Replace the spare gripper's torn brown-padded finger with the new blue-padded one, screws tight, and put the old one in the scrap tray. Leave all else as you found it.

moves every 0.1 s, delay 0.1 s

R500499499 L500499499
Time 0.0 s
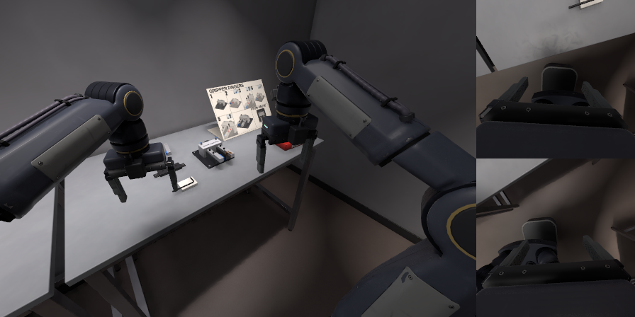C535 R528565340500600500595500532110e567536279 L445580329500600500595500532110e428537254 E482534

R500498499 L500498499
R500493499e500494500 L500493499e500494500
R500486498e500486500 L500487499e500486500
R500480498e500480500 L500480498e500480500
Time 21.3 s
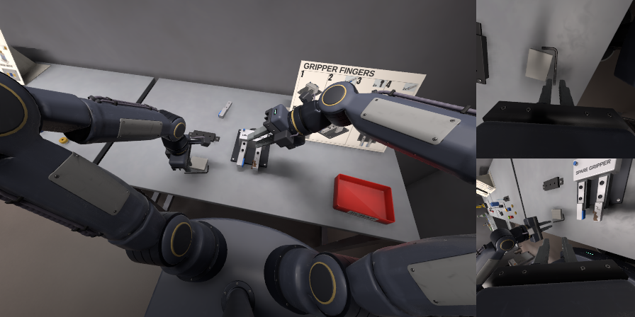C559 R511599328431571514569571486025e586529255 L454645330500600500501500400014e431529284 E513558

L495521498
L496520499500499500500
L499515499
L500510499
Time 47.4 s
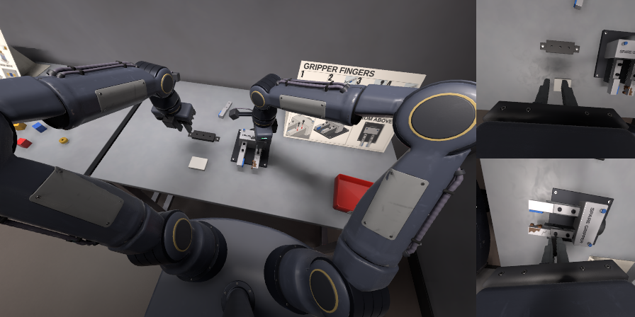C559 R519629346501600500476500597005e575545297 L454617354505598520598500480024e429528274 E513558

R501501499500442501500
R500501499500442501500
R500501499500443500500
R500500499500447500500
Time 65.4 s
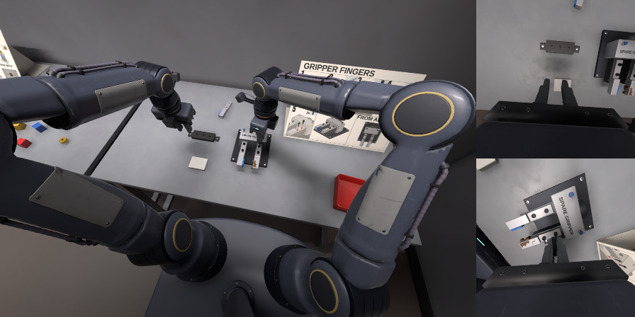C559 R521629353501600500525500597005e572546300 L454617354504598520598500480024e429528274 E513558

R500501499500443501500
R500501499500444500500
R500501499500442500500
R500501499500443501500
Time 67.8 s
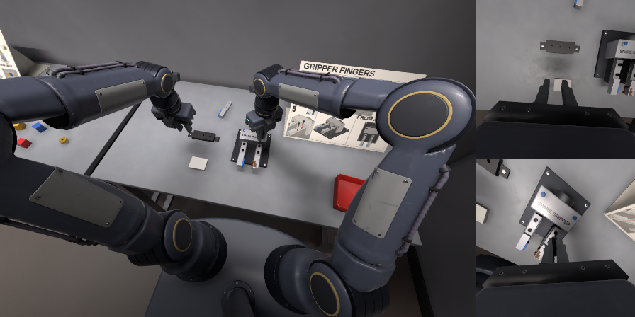C559 R521628354500600499592500538005e567542296 L454617354504598520598500480024e429528274 E513558

R501500499500555500500
R500500498500556500500
R500499498500555500500
R501499499500555499500
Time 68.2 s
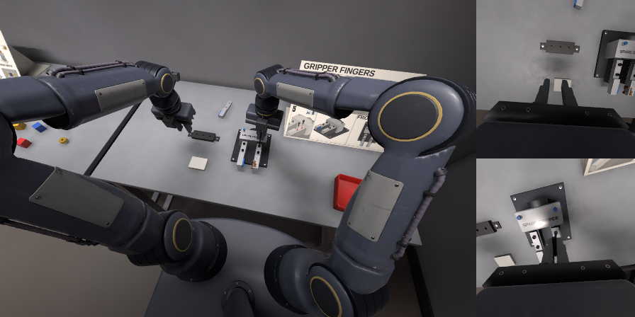C559 R521628353499600499587500451005e560539293 L454617354504598520598500480024e429528274 E513558

R501499499500556500500
R500499499501555500500
R501499498501555500500
R501499498500555500500e488497496
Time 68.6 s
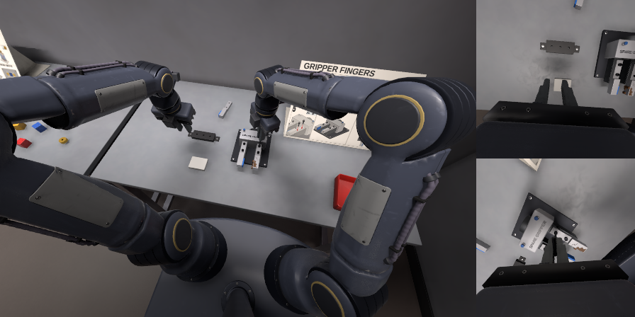C559 R521628353500600500523500403005e554536290 L454617354504598520598500480024e429528274 E513558

R501499499500555500500
R501500499500555500500
R500500499500553500500
R500503499500536500500
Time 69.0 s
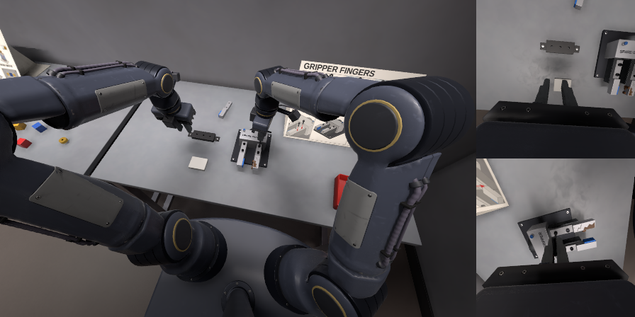C559 R521628353499600500454500411005e550536288 L454617354504598520598500480024e429528274 E513558

R500506499500517500500
R501506498500506500500
hold
hold
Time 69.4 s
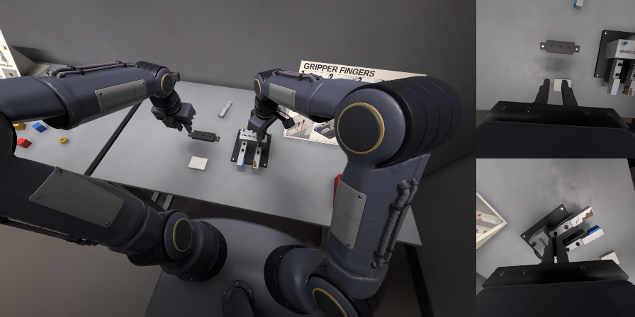C559 R521629353500600500434500425005e546536288 L454617354504598520598500480024e429528274 E513558

R501501499500477500500
R501501499500454500500
R501501499500444500500
R501501499500443500500
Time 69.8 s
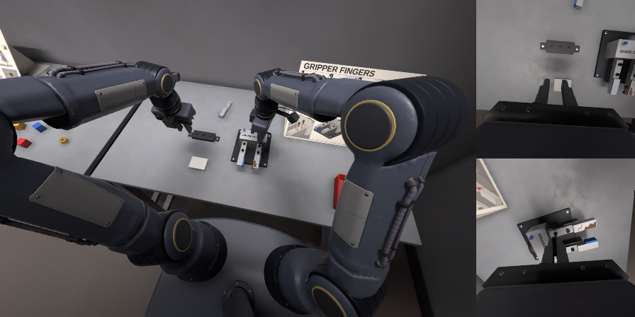C559 R521629353500600500480500402005e550536289 L454617354505598520598500480024e429528274 E513558

R501501499500443500500
R501501499500442500500
R501501499500443500500e519507509
R501501499500442500500
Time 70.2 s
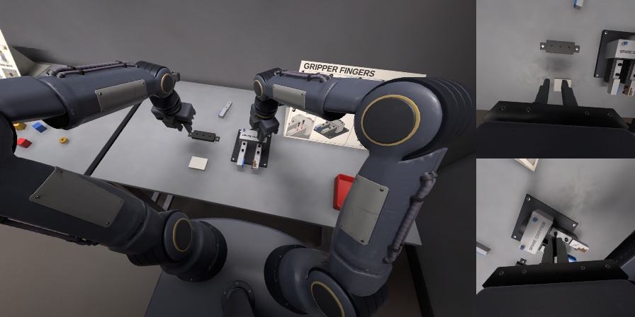C559 R521629353500600500558500419005e557538292 L454617354505598520598500480024e429528274 E513558

R501501499499443501500
R500501499500443500500
R500501499500443500500
R500501499500443500500
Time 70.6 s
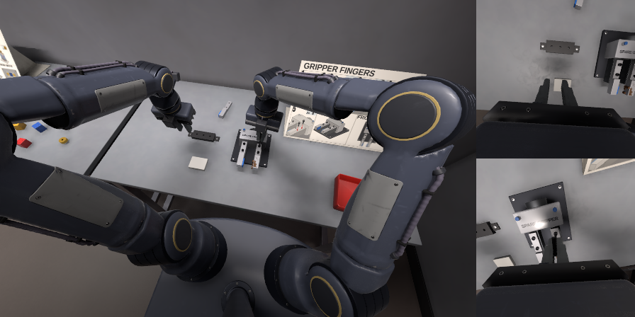C559 R521629353500600500597500477005e562540294 L454617354505598520598500480024e429528274 E513558

R500501499500442501500
R500501499500441501500
R500501499500443500500
R500501499500442500500
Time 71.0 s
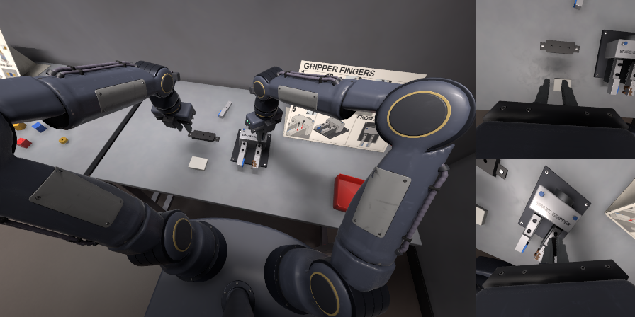C559 R521629353501600500578500563005e568543297 L454617354504598520598500480024e429528274 E513558

R500501499500442500500
R500501499500443501500e515512509
R500501499500442501500
R500501499500443501500
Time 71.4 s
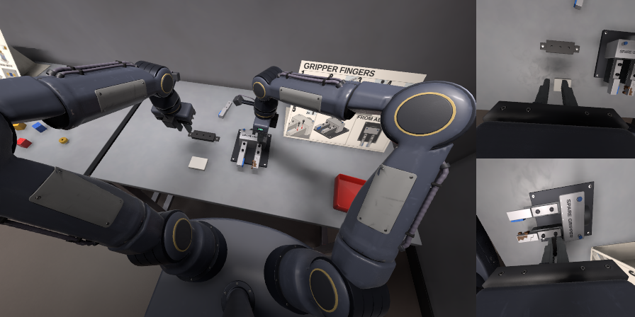C559 R521629353501600500517500599005e572546300 L454617354504598520598500480024e429528274 E513558

R500501499500441500500
R500501499500442500500
R500501499500443501500
R501501499500443501500
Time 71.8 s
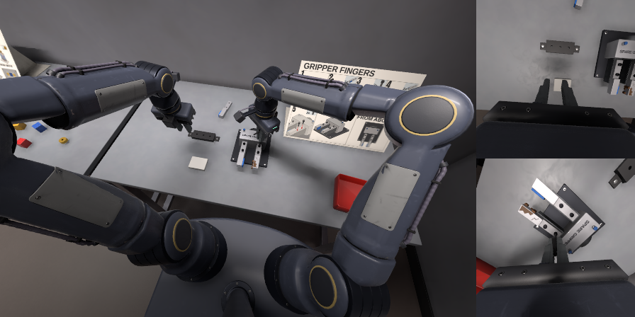C559 R521629353501600500431501572005e577551303 L454617354504598520598500480024e429528274 E513558

R501501499500443501500e513515508
R501500499500445501500
R501497499500465500500
R500493499500490500500
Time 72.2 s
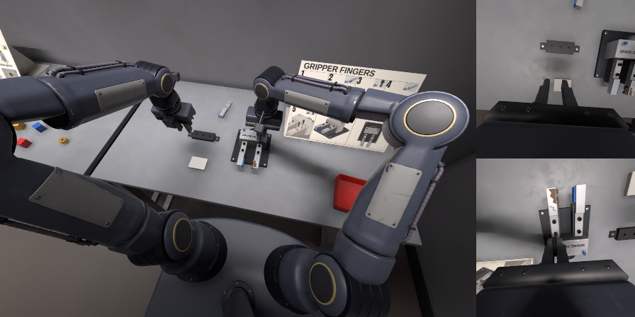C559 R521629353500600500401500511005e581556305 L454617354504598520598500480024e429528274 E513558

R500493499500519500500
R500496499500542500500
R501499499500554500500
R501499499500556500500
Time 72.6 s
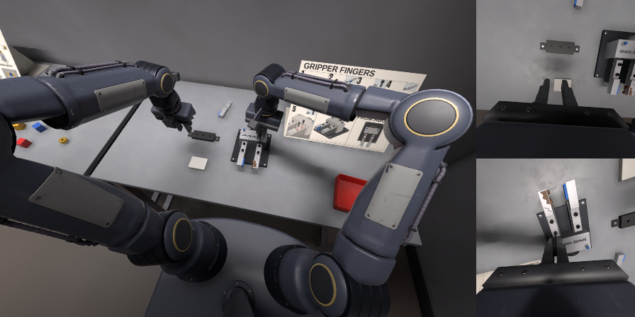C559 R521627353500600500418500557005e578552303 L454617354504598520598500480024e429528274 E513558

R500499499501556500500e492491495
R500499498500556500500
R500499498500556500500
R501499499500555500500
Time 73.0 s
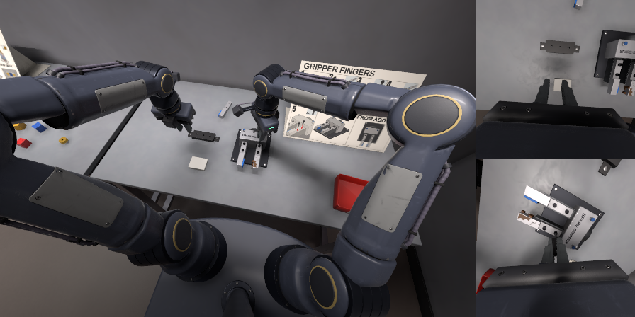C559 R521627353500600500485500599005e575548300 L454617354504598520598500480024e429528274 E513558

R500499499500556500500
R500499499500555500500
R500499499500556500500
R501499499500555500500
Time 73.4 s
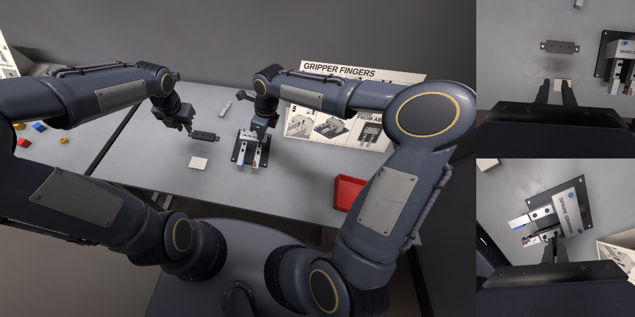C559 R521627353500600500553500585005e571545298 L454617354504598520598500480024e429528274 E513558

R501499499500556500500
R501500499500557500500
R500500499500555500500e490495496
R501499499500555500500
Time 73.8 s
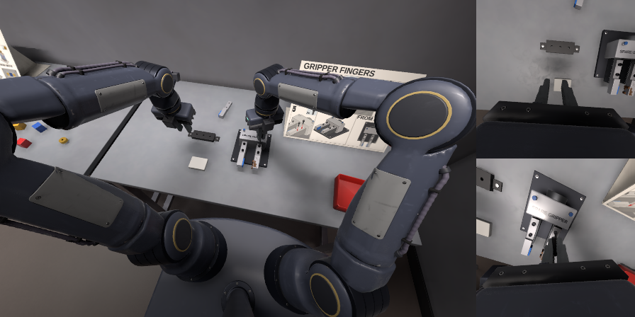C559 R521628353500600499599500510005e565541295 L454617354504598520598500480024e429528274 E513558

R501499499500556500500
R501499499500556500500
R500499499500557500500
R501499499500557500500
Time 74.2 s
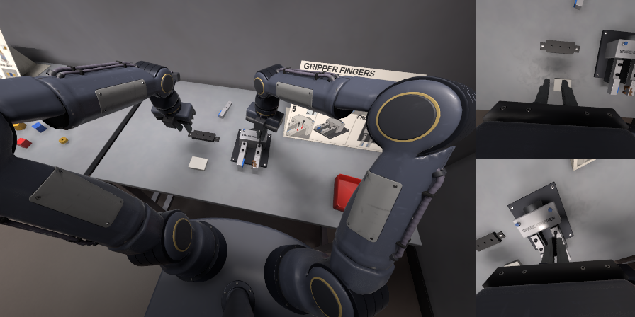C559 R521628353500600499582500442005e561539293 L454617354504598520598500480024e429528274 E513558

R501499499501556500500
R501499498501554500500
R500499498500554500500
R500500499500556500500e487498496
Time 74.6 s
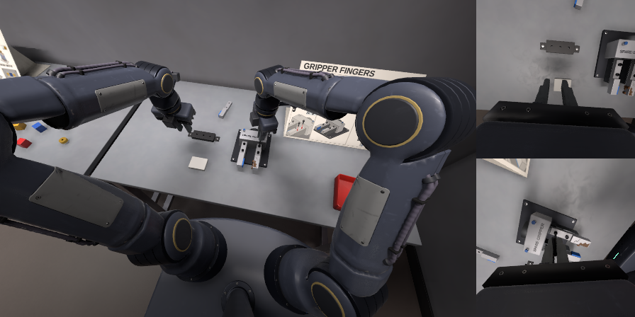C559 R521627353499600500514500401005e555536290 L454617354504598520598500480024e429528274 E513558

R500500499500556500500
R501500498500553500500
R501503498500537500500
R501507499500518500500
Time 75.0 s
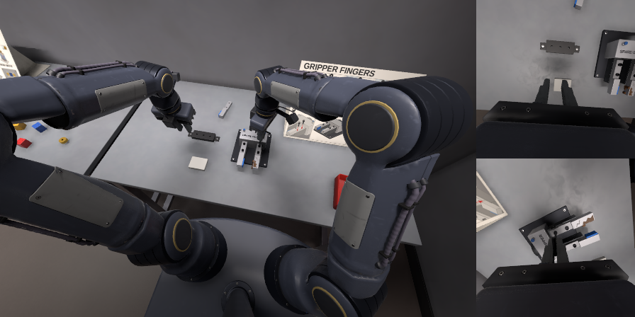C559 R521628353500600500441500419005e549535288 L454617354504598520598500480024e429528274 E513558

R501505499500506500500
hold
hold
R500501499500477500500
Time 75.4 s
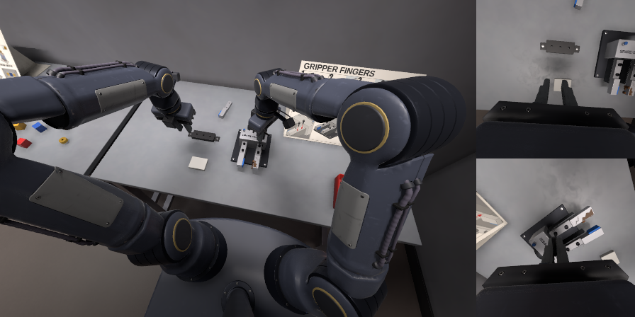C559 R521629353500600500434500425005e547535288 L454617354504598520598500480024e429528274 E513558

R500501499500454500500
R501501499500443500500
R501501499500442500500
R501501499500441500500
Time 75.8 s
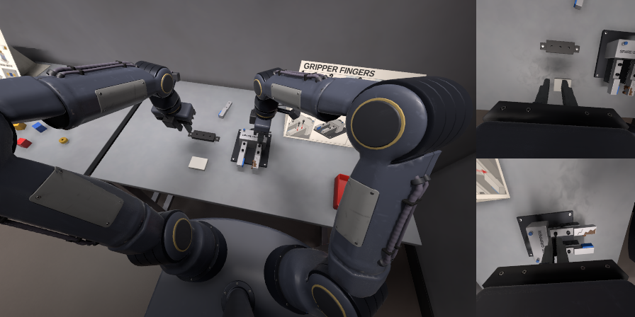C559 R521629353500600500499500400005e553536290 L454617354505598520598500480024e429528274 E513558

R501501499500442500500
R501501499500443500500
R501501499500443500500e518507509
R501501499500442500500
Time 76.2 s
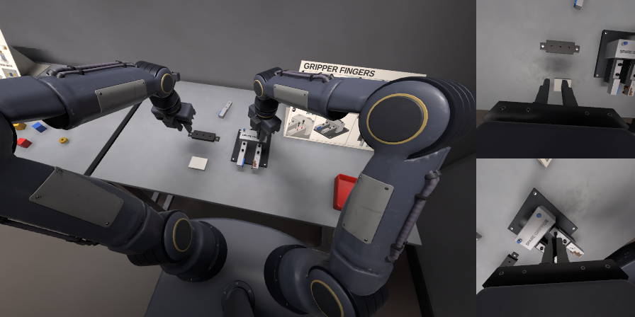C559 R521629353500600500565500424005e557538292 L454617354505598520598500480024e429528274 E513558

R501501499499441500500
R500501499499442500500
R500501499500442500500
R500501499500442501500
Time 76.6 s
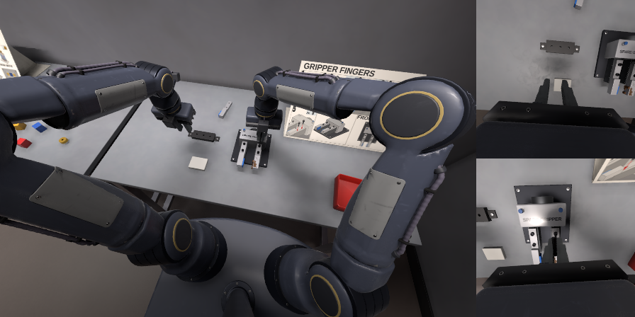C559 R521629353500600499600499497005e563541295 L454617354505598520598500480024e429528274 E513558

R500501499500442501500
R500501499500442501500
R500501499500443500500
R500501499500443500500
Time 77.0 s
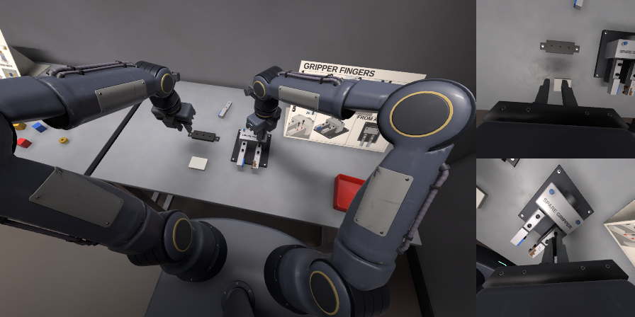C559 R521629353501600499562500578005e569544298 L454617354504598520598500480024e429528274 E513558

R500501499500443501500e515512509
R500501499500442501500
R500501499500442501500
R500501499500442500500
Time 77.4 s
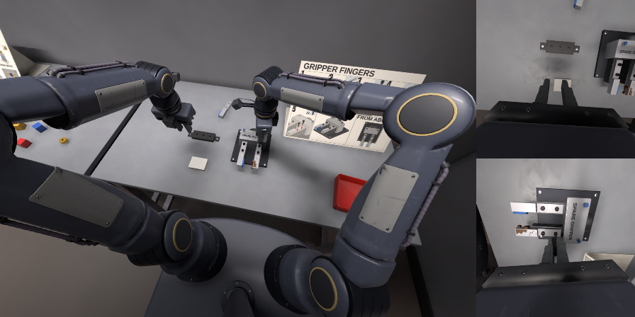C559 R521629353501600500484501599005e575549301 L454617354504598520598500480024e429528274 E513558

R500501499500443501500
R500501499500442501500
R500501498500442501500
R500501498500443500500e512515508
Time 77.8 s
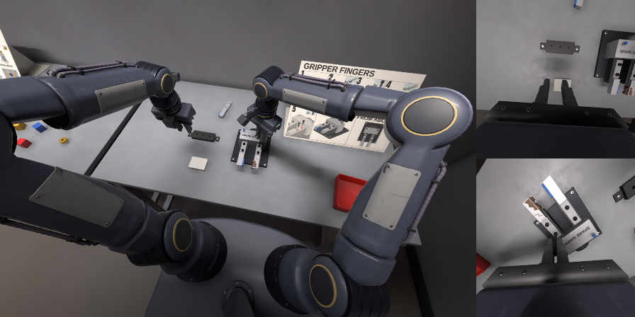C559 R521629353501600500423501564005e578552303 L454617354504598520598500480024e429528274 E513558

R501500499500447501500
R501497499500464501500
R501493499500490501500
R500493499500520500500
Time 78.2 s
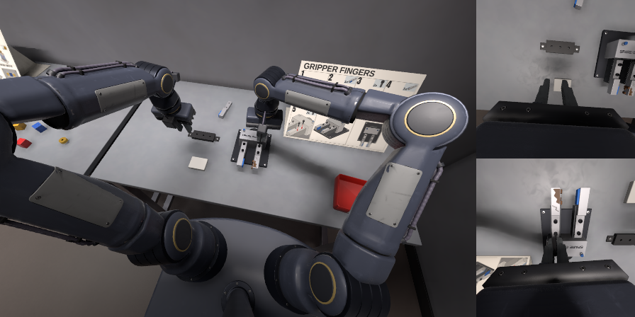C559 R521629353500600500400500510005e582556305 L454617354504598520598500480024e429528274 E513558

R500496499500543500500
R500499499500554500500
R500499499500555500500
R500499499500556500500
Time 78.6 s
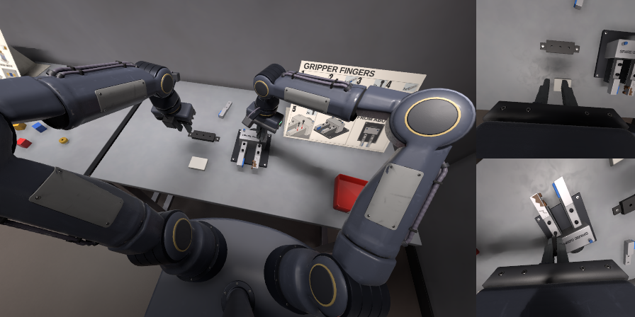C559 R521627353500600500431500573005e578551302 L454617354504598520598500480024e429528274 E513558

R500499499500555500500e491492495
R501499499500556500500
R501499499500556500500
R500499498500556500500
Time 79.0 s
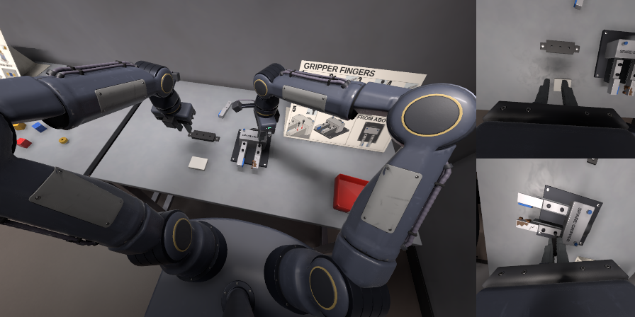C559 R521627353500600500495500600005e575548300 L454617354504598520598500480024e429528274 E513558

R500499499500555500500
R501499499500555500500
R501499499500555500500
R501499499500556500500e491494496
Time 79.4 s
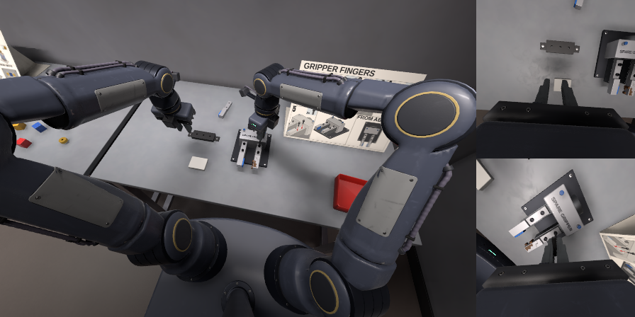C559 R521627353500600500576500565005e569543297 L454617354504598520598500480024e429528274 E513558

R500500499500556500500
R500500499500556500500
R501499499500555500500
R501499499500555500500
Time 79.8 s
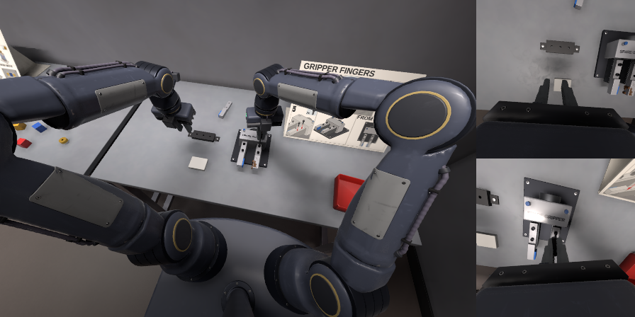C559 R521627353500600500600500499005e565541295 L454617354504598520598500480024e429528274 E513558

R501499499500555500500
R500499498500556500500
R500499498501556500500
R501499499501555500500
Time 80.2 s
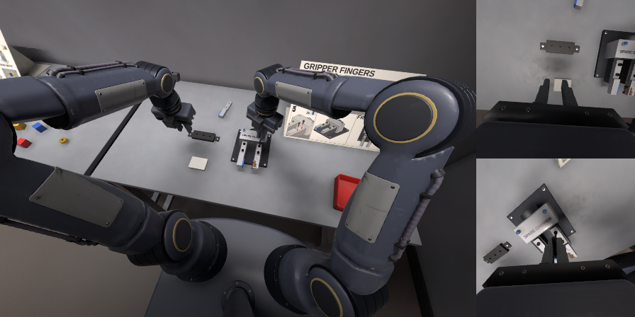C559 R521627353500600500560500420005e558538291 L454617354504598520598500480024e429528274 E513558

R501499499500555500500
R501499499500555500500e489497496
R500500498500556500500
R501500498500556500500
